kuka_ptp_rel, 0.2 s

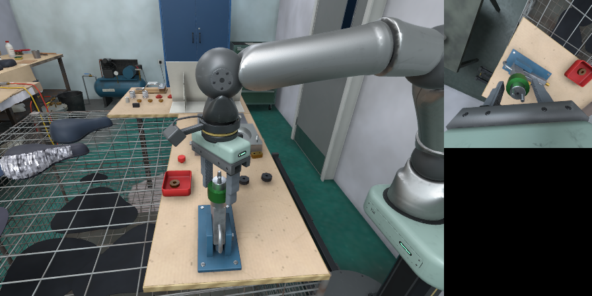R joints -30 39 -34 66 21 81 143, 641 126 186, 0 0 -100, 60 -80 0, 60. Torso joints 478. Base. Camera 671 506 494, -8 -87 -49, -100 8 2

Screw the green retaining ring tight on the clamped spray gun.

PTP_REL {A1 0.15, A2 -0.15, A3 -0.05, A4 -0.82, A5 -0.10, A6 0.91, A7 0.11}
